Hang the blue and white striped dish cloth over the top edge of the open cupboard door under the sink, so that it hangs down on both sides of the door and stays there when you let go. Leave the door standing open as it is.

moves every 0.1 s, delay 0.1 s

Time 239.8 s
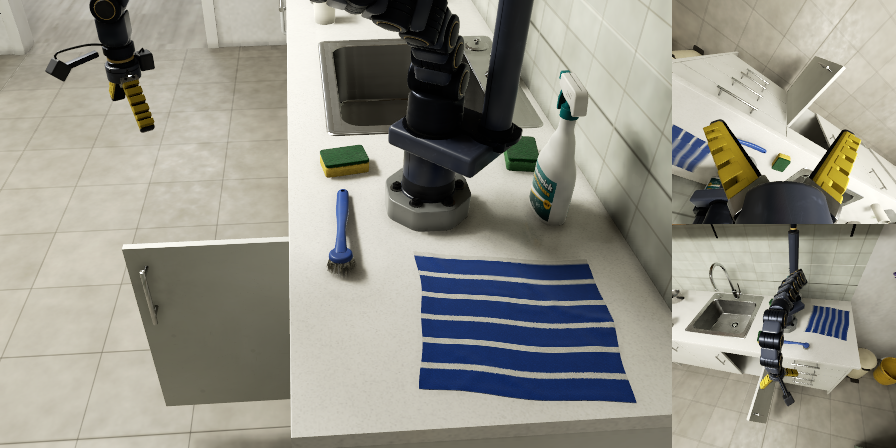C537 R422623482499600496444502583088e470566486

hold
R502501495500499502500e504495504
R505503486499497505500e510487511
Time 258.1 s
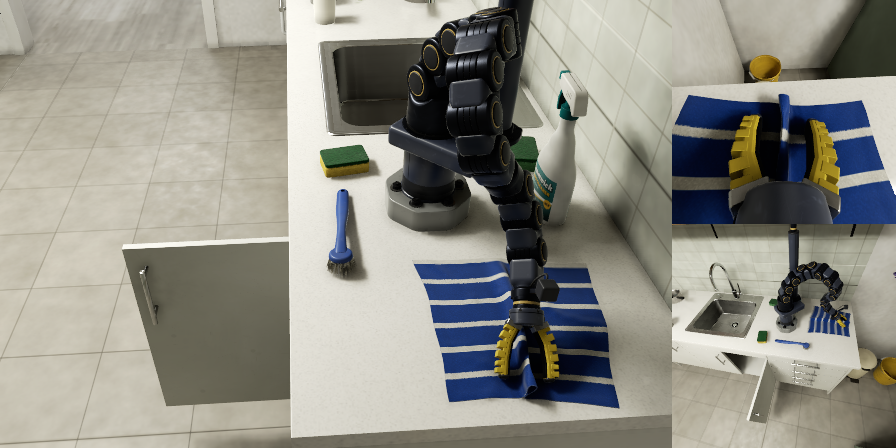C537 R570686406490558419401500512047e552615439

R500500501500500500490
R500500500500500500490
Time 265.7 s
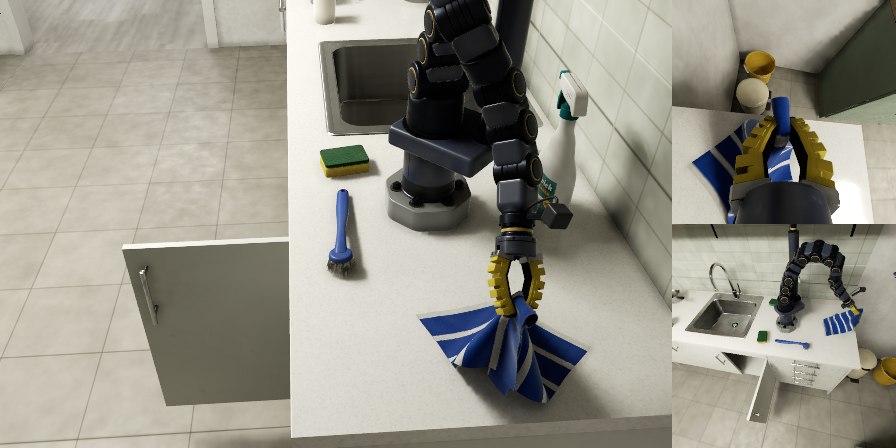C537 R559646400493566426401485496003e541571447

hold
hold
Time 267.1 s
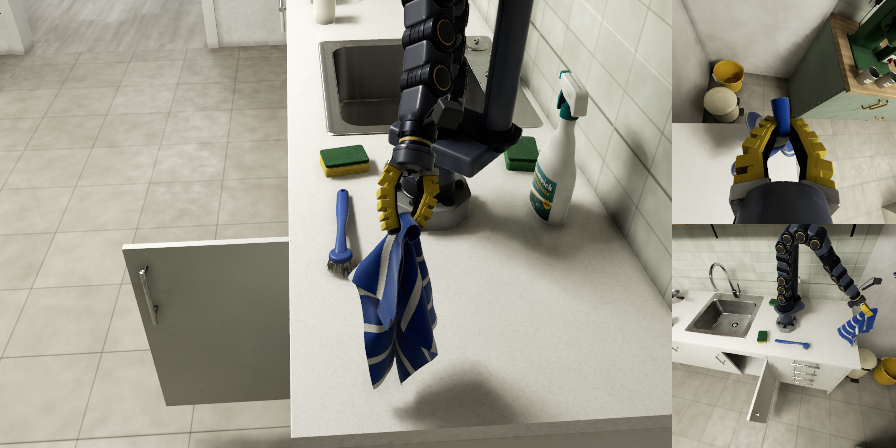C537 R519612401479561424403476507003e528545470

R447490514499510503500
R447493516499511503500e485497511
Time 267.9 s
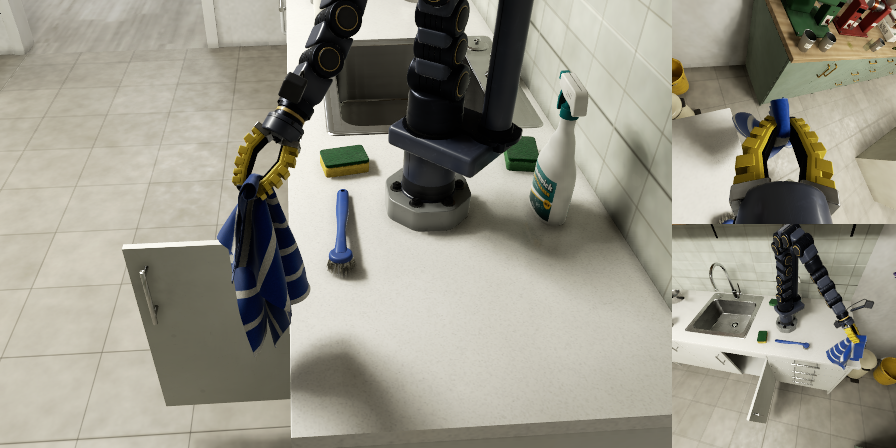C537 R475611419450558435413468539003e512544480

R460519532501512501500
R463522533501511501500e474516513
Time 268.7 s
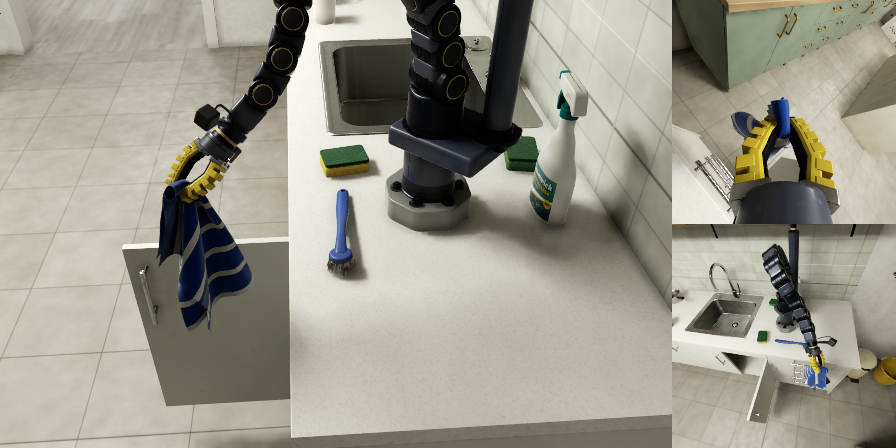C537 R445634448431559457431466564003e488562494

R481539534501509499500e477534516
R484541532501509499500e479534514
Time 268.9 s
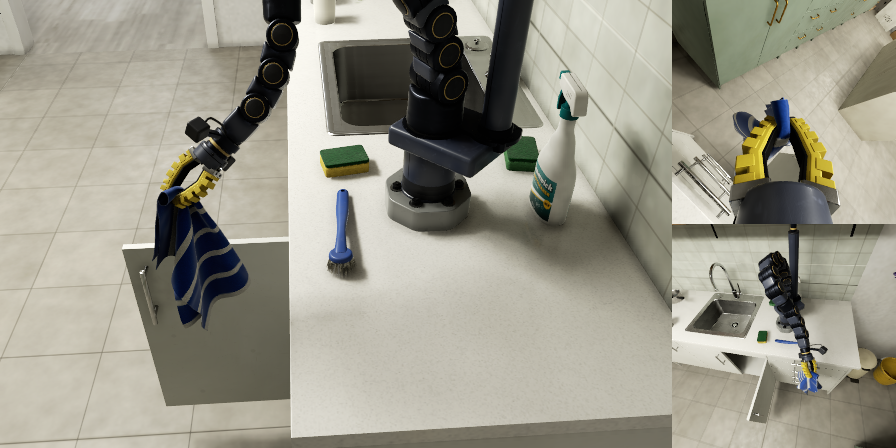C537 R441642456429559462435465568003e483569499

R485542532501509499500e480537515
R486543532501509498500e482539517
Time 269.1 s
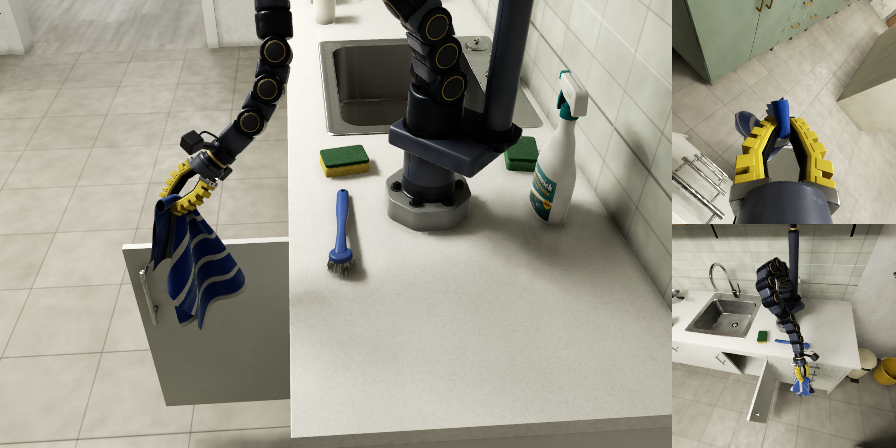C537 R438652463427560467440465572003e478577502

R487542533501509499500e485538517
R488542533500509499500e487538517
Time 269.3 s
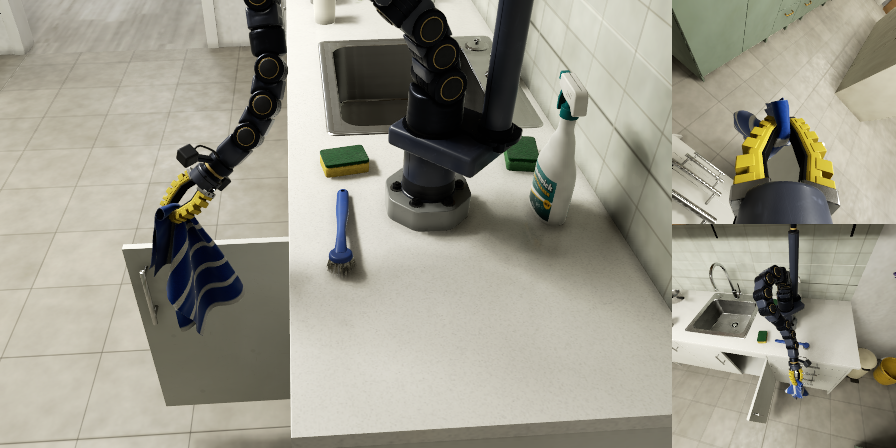C537 R434661470425561473444465576003e474585506

R490542534500508498500
R489540535501509498500
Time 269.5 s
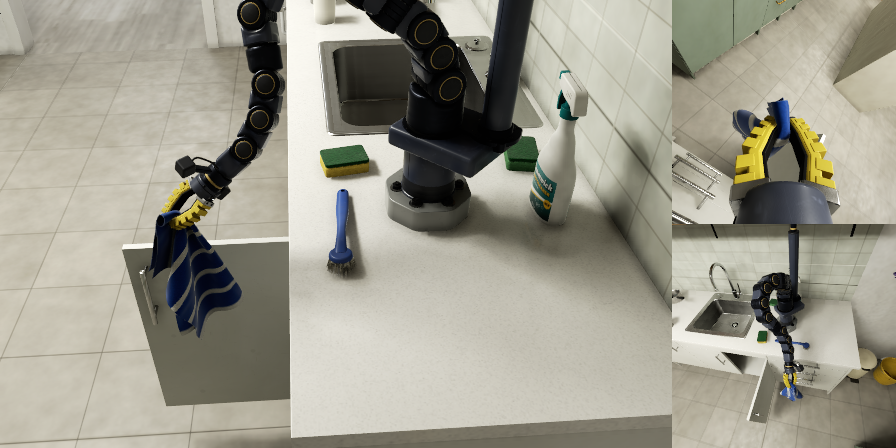C537 R432670478425562478449466579003e471594510

R489537536501509499500
R492536535500509499500
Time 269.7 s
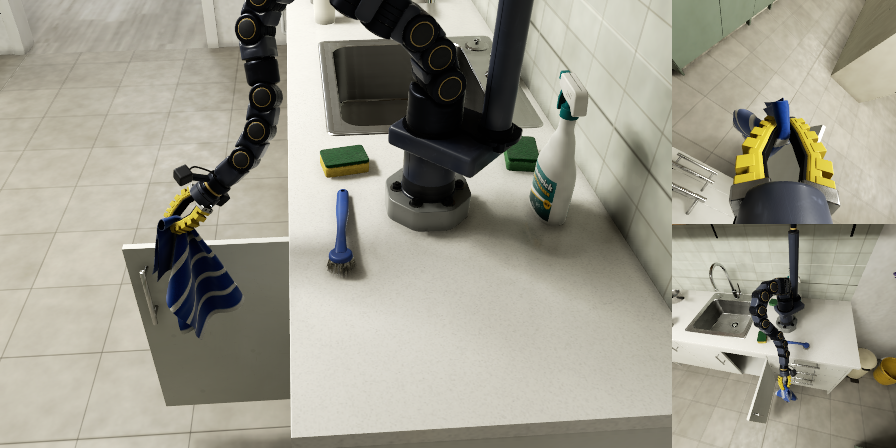C537 R429679485424563483454466582003e469601514

R492532535500509499500
R493529534500509498500
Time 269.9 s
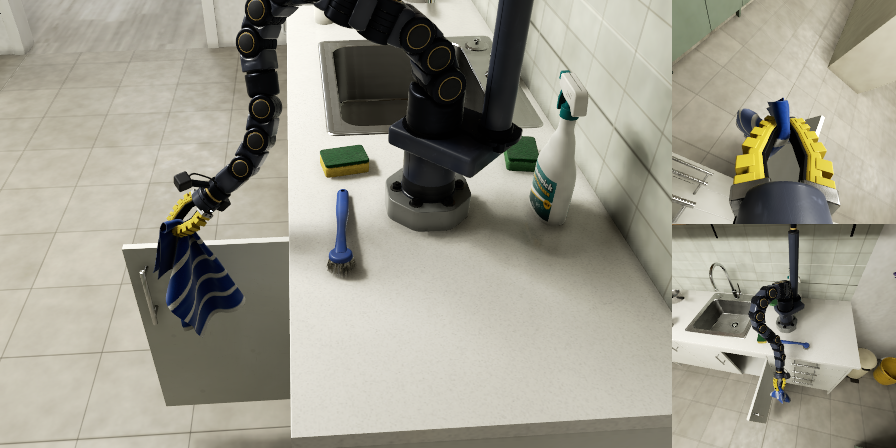C537 R428686493423563488459466585003e469609518

R495525533500508498500
R495522534500508499500
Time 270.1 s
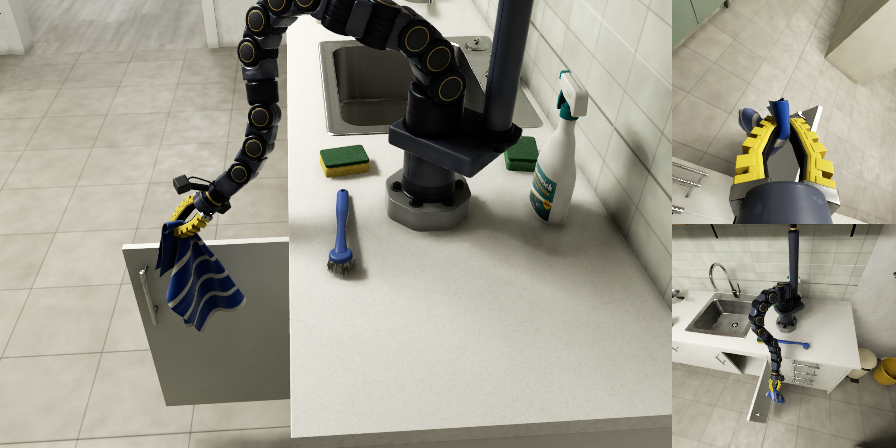C537 R426692501424564493465467587003e469614520

R495519532500508499500
R496517532500509498500
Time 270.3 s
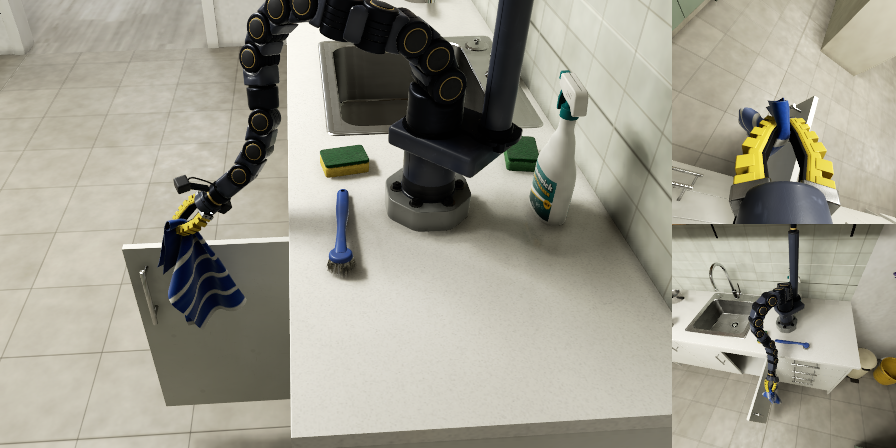C537 R425697508424565498469467589003e469617523

R497513531500508498500
R497510532500508499500
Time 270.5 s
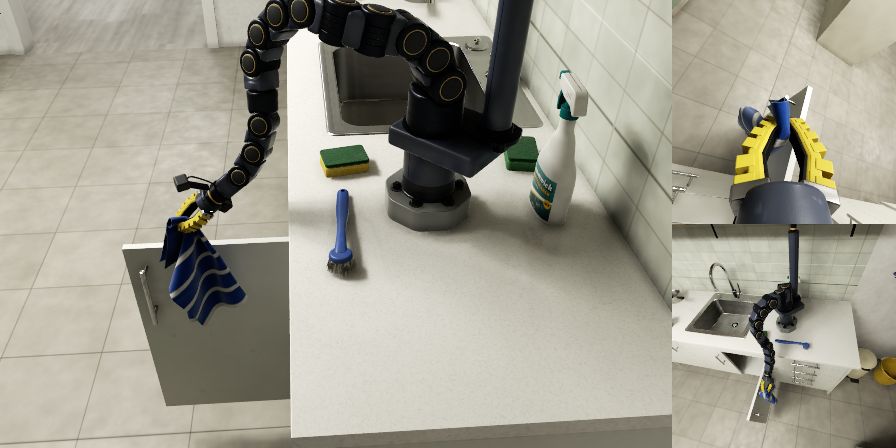C537 R425701515425566502475468591003e469620524

R497508532500508499500
R499508531500507499500
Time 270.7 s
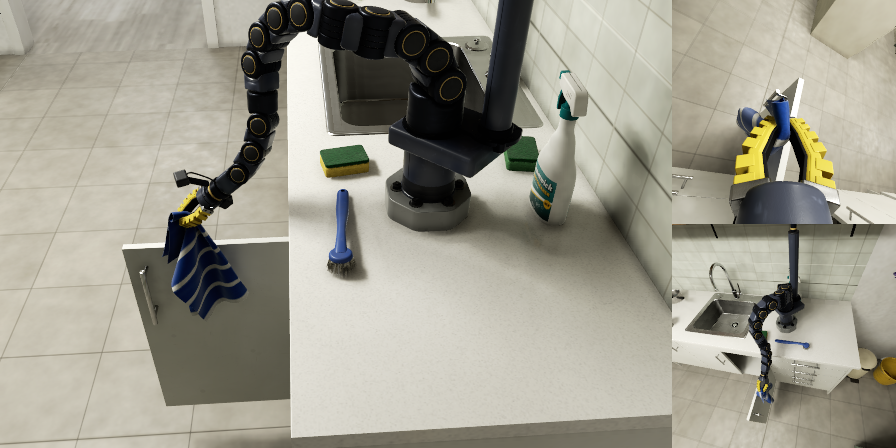C537 R424702522425566507480468593003e469621526

R499509530500507499500
R498510530501507499500
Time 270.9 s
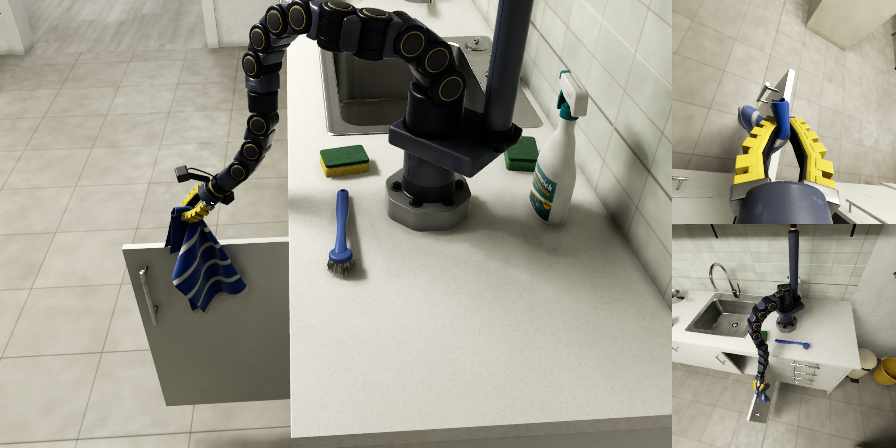C537 R424704529427567510484468593003e469623528

R498511529500507499500
R500513528500506499500
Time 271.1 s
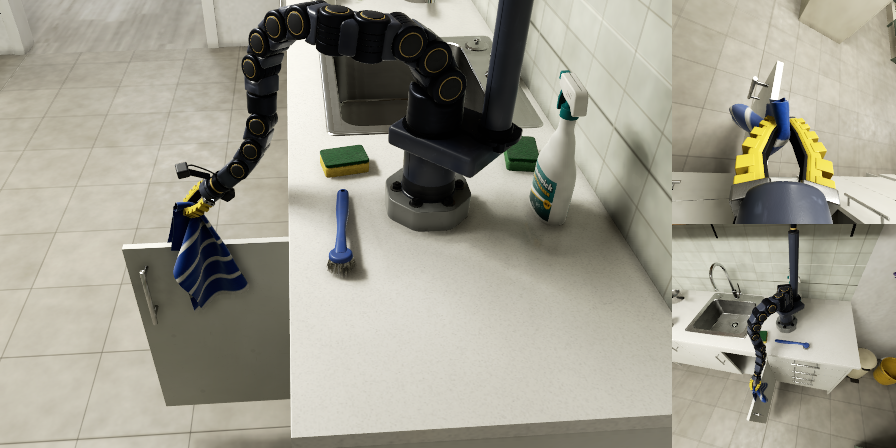C537 R423706535427567515489468594003e469624530

R500515528500506499500
R499516527500506499500
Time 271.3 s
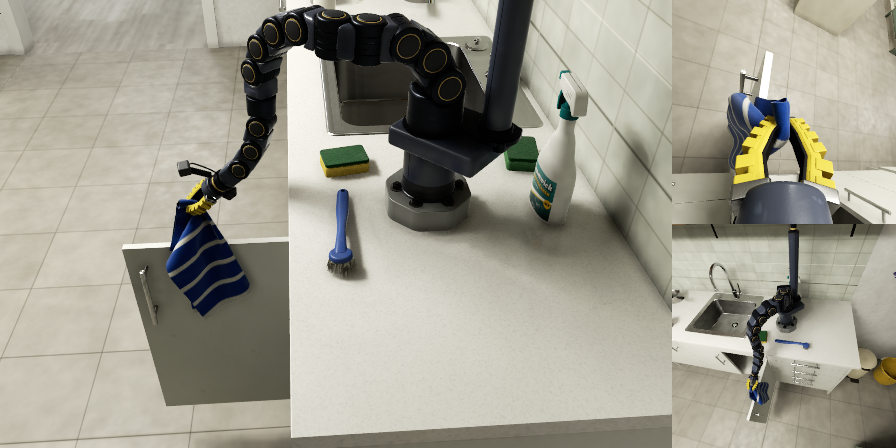C537 R424710541429568517493468594003e468627531

R500517526500506499500
R501518526500506499500e493517510
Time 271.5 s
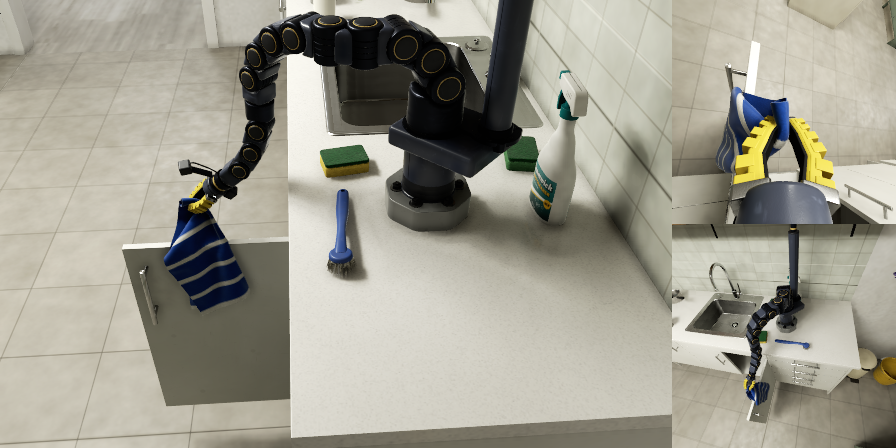C537 R423713547430569520497468595003e467630532

R499518526500506500500e493518515
R501520525500505500500e495519515
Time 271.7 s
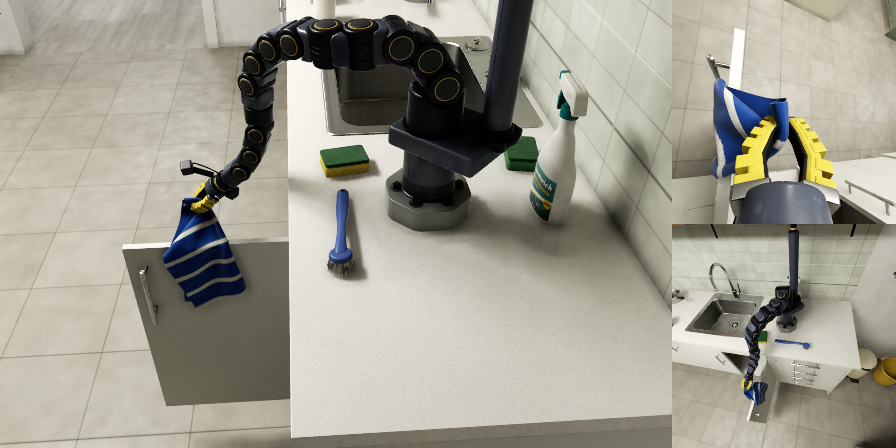C537 R423717553431569524501468595003e465634534

R501521523500505499500e498520514
R500520522500505499500e499520514
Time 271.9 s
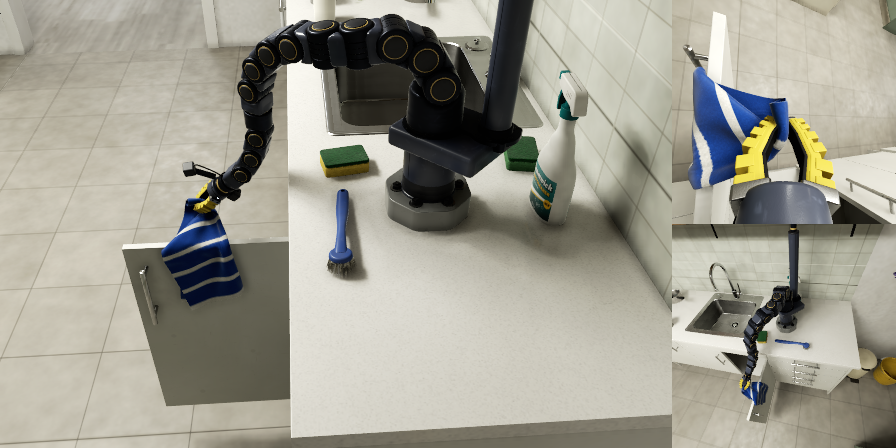C537 R423723559433569527505468595003e464640538

R500518520500504500500e501518513
R501515516500503500500e503515511
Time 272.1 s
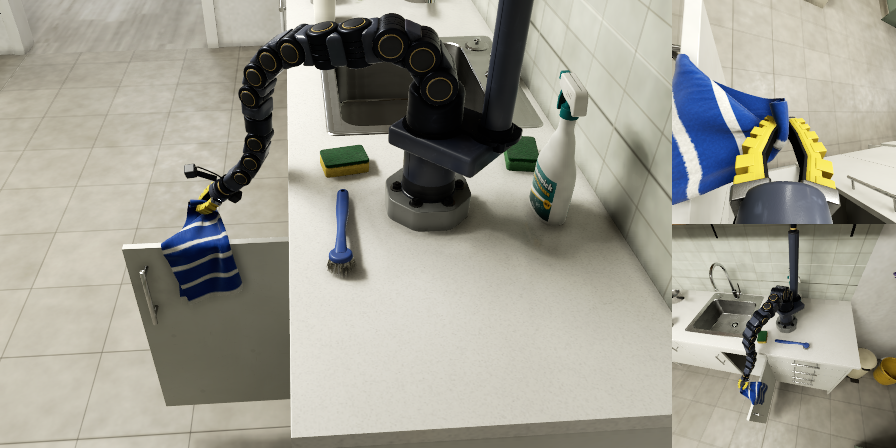C537 R423726563434569529508468595003e464643540

R501508509
hold
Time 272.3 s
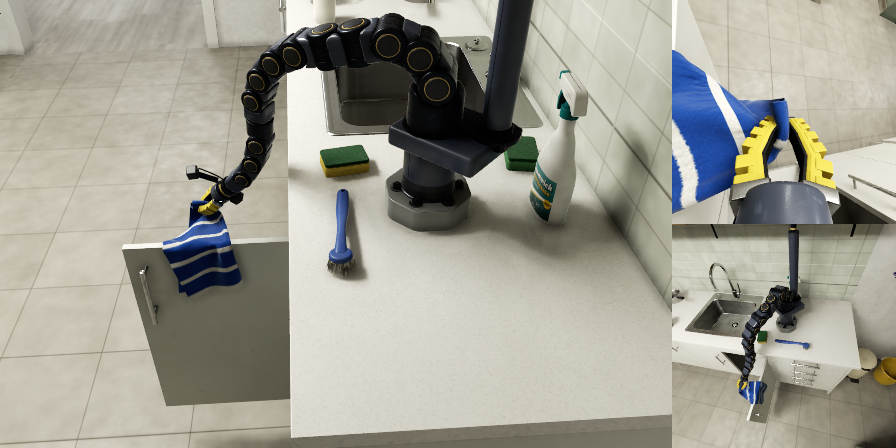C537 R424729566434569530510469594003e464646542

R500500500
hold
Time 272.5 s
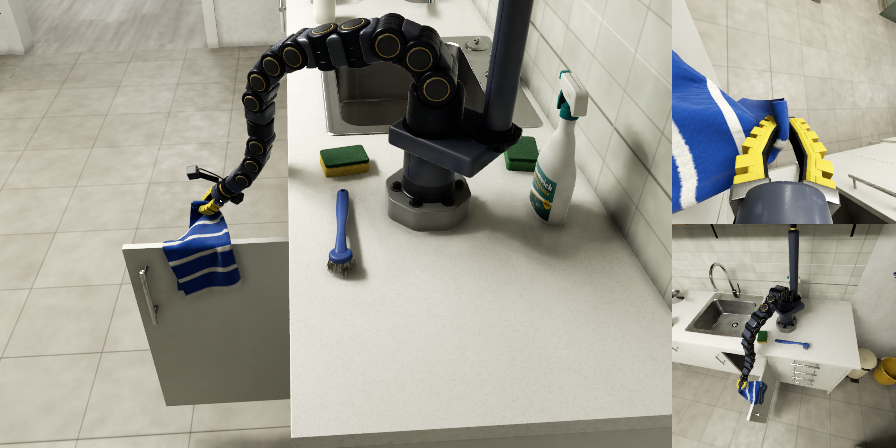C537 R424729566434569530510468594003e465647543

hold
hold
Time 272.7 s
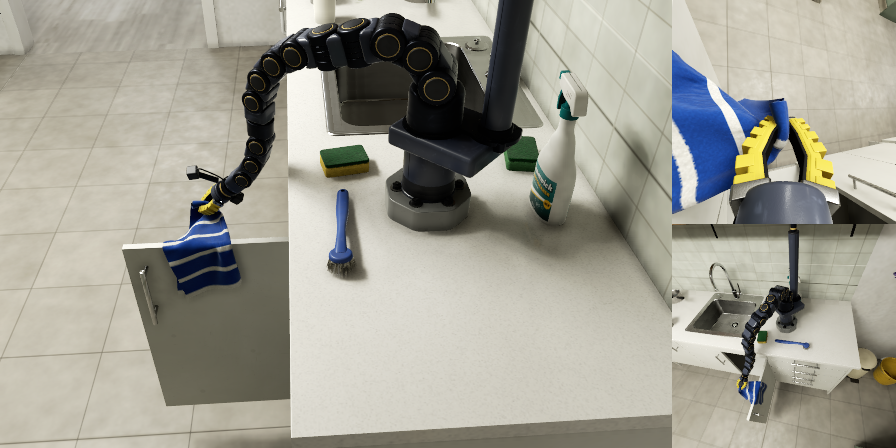C537 R424729566434569530510468594003e465647543

hold
hold
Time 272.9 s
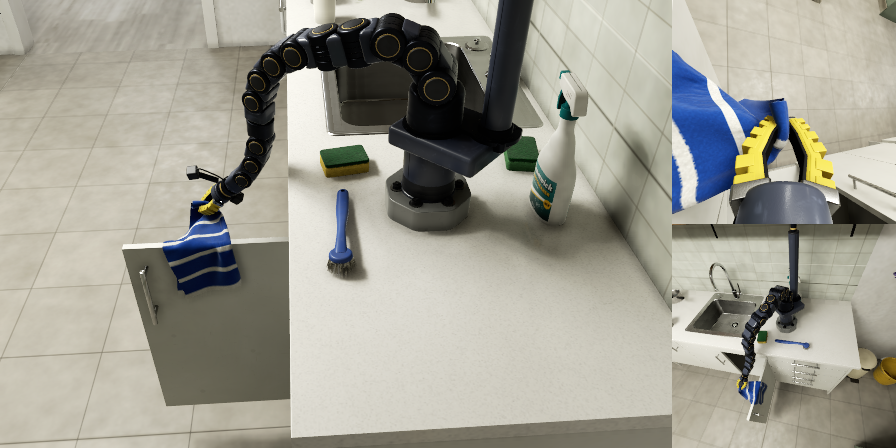C537 R424729566434569530509468594003e465647543

hold
hold
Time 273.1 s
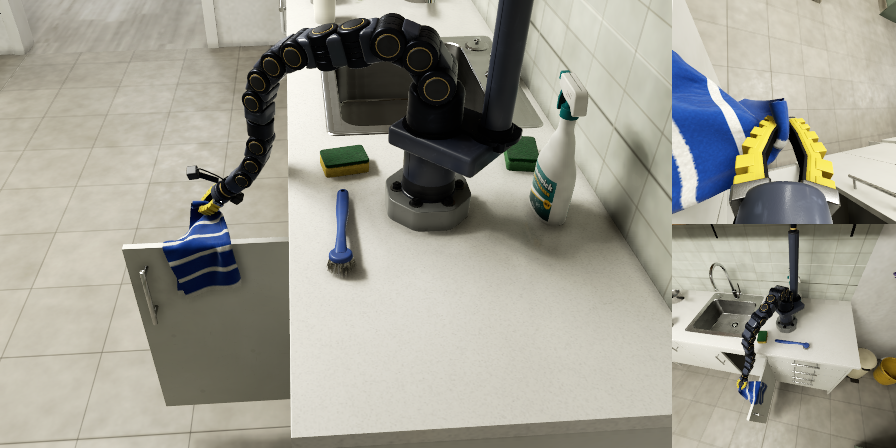C537 R424729566434569530509468594003e465647543

hold
R500500500499500500540
R500500500499500500540
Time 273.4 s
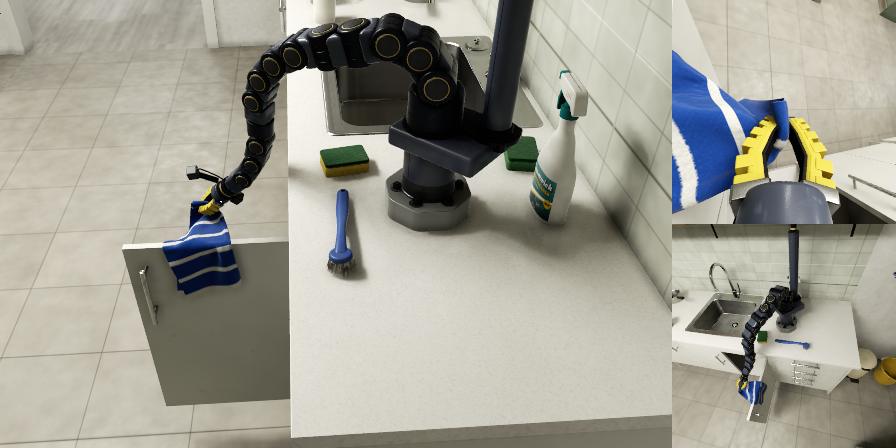C537 R424729566434569530509469594003e465647543

R500500500500500500540
R500500500500500500520
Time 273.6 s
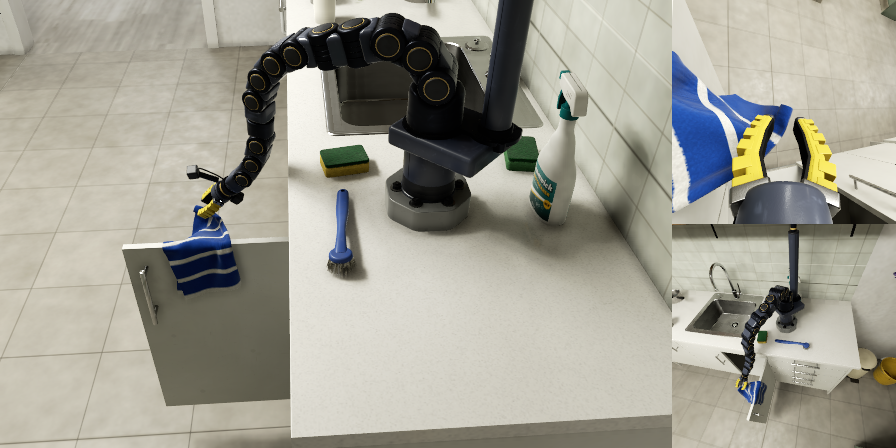C537 R424729566434570529509469595038e465647543

hold
hold
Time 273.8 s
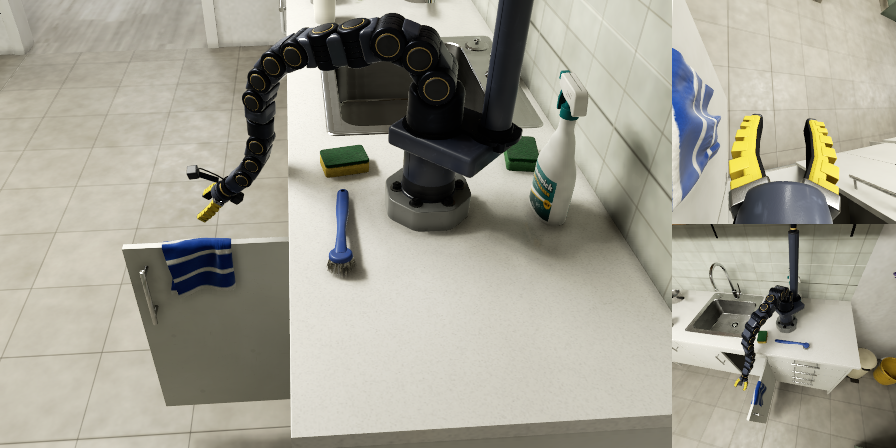C537 R424729566434570529509469595046e465647543

R499497501501500500508
R499490507501501501500
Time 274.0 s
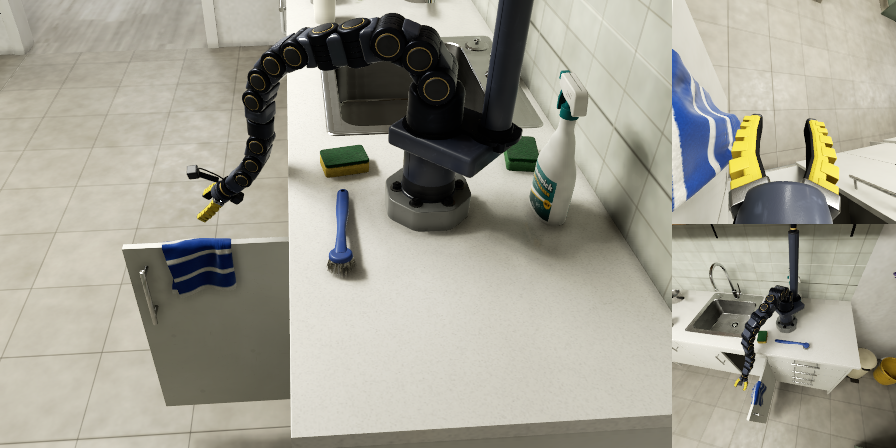C537 R424729566435570529509469595052e465647543

R499481512501502503511
R499471515502502504500
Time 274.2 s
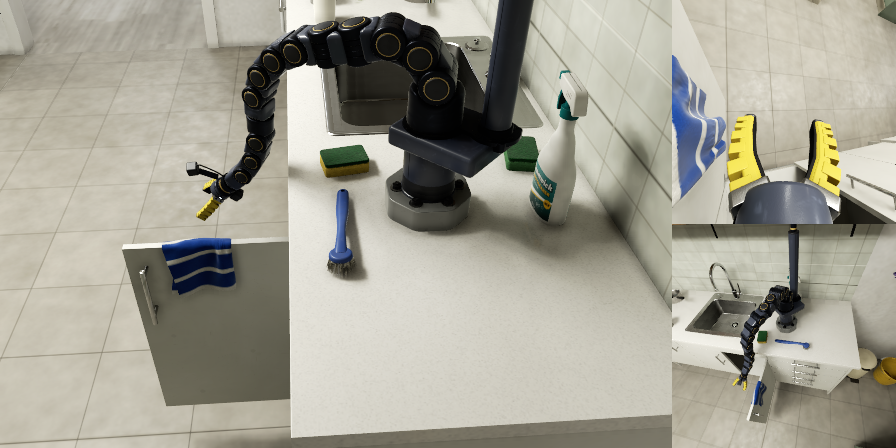C537 R424726568434569531511468594062e465645544

R498464514502502504510
R499461511501502503500
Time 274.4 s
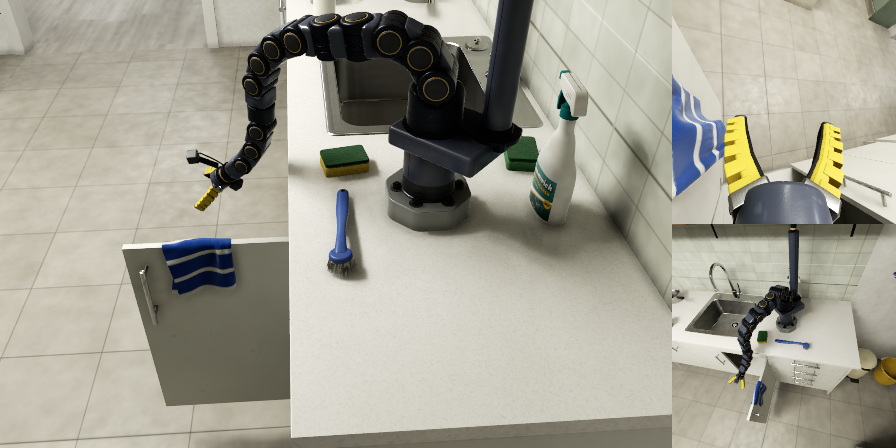C537 R423719571432566533513467594073e465640547

R499459509501502503507
R500463505501501502500
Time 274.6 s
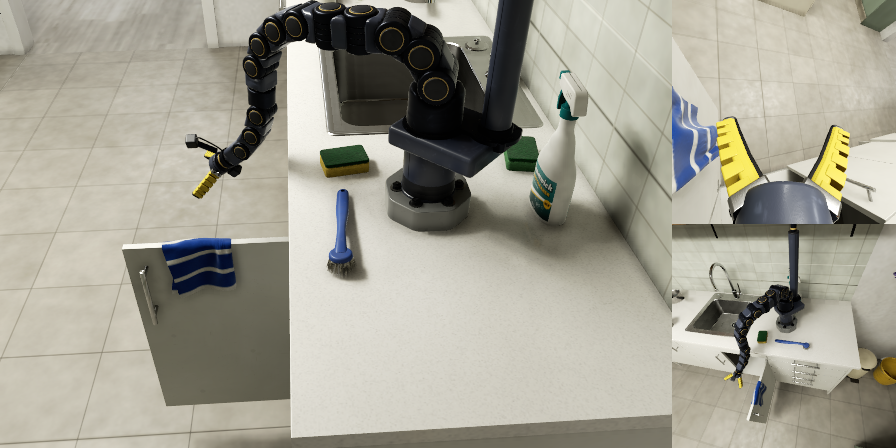C537 R423710573432564534516467593082e466632550

R499467504501501502503
R500475502501501501500
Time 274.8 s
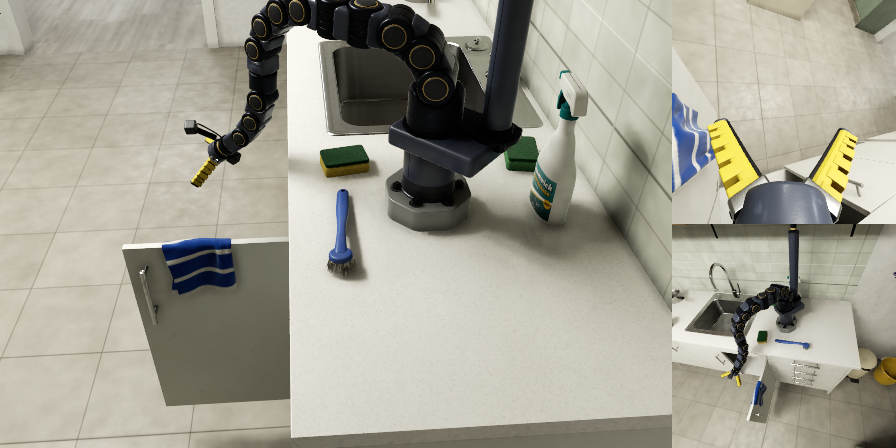C537 R423702574431563535517466593087e467625552

R500484502501501501500
R499492501
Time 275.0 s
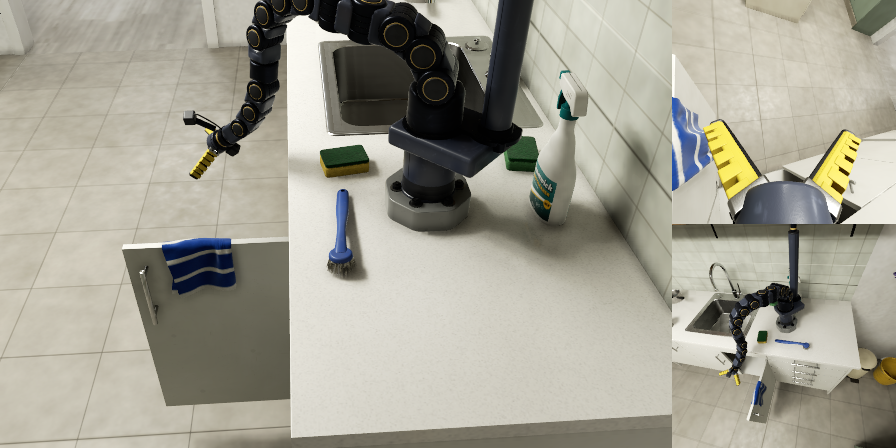C537 R423698575431562536518466592088e469620553

hold
hold
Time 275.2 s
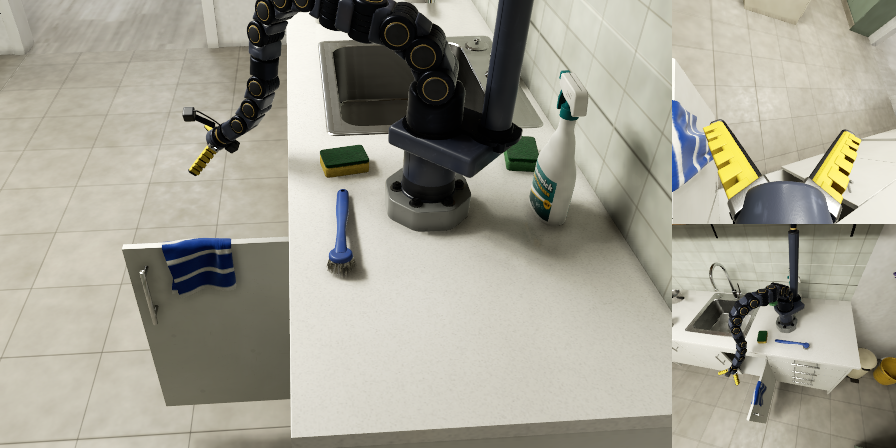C537 R423696575430562537518466592088e469618554

hold
hold
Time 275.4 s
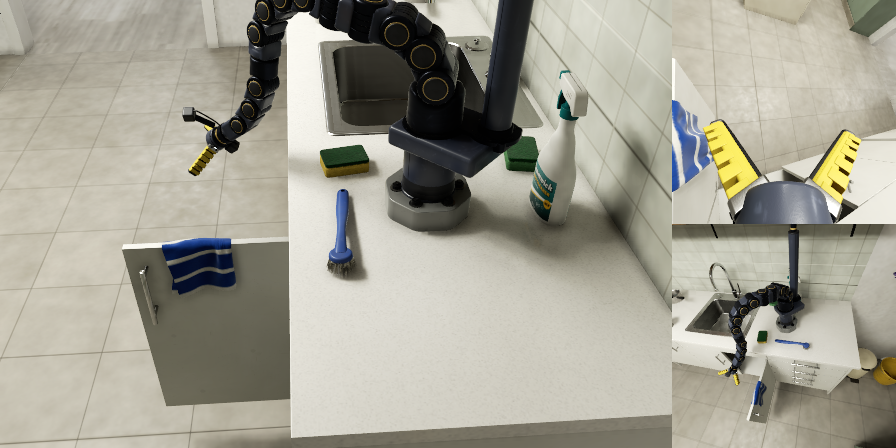C537 R423696575430562537518466592088e469618553

hold
hold
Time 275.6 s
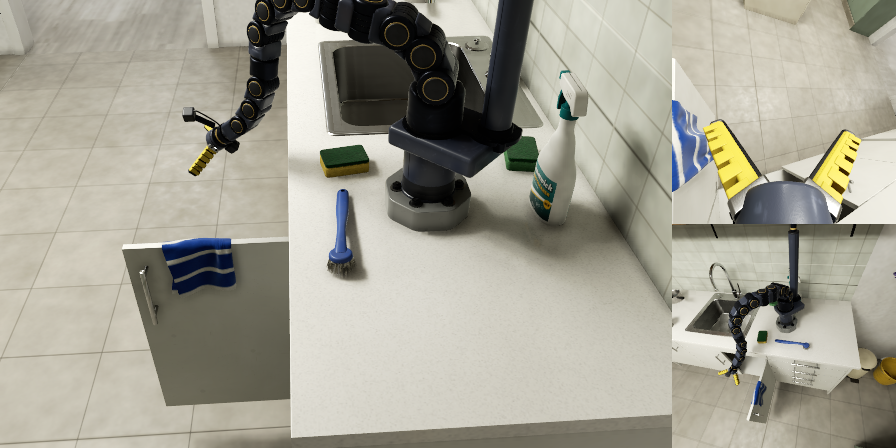C537 R423696575430562537518466592088e469618553

hold
hold
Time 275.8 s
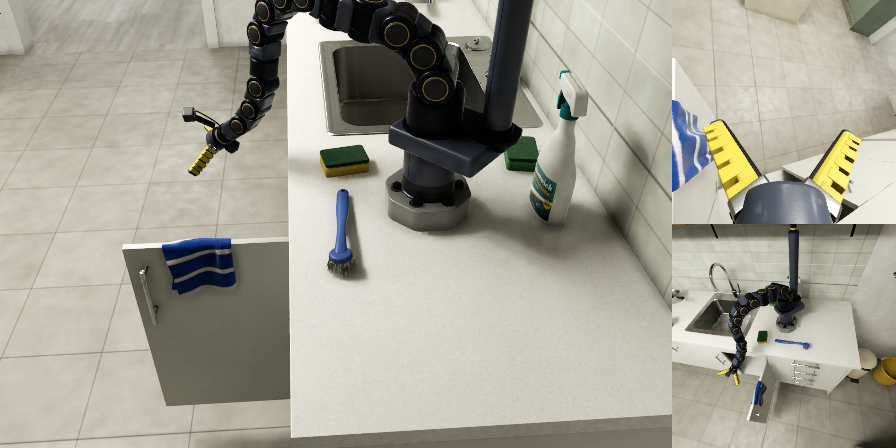C537 R423696575430562537518466592088e469618553

hold
hold
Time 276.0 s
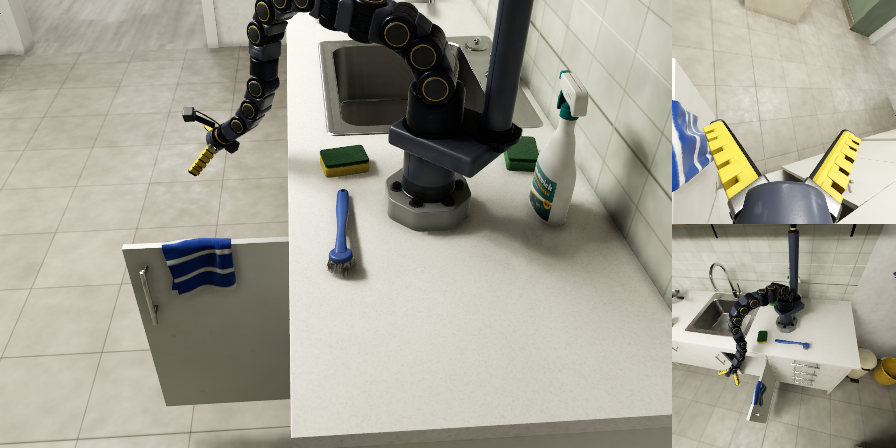C537 R423696575430562537518466592088e469618553

hold
hold
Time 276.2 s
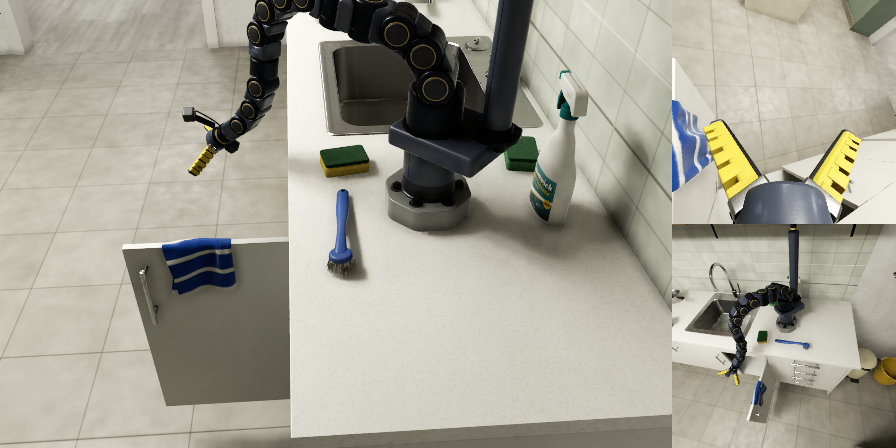C537 R423696575430562537518466592088e469618553

done
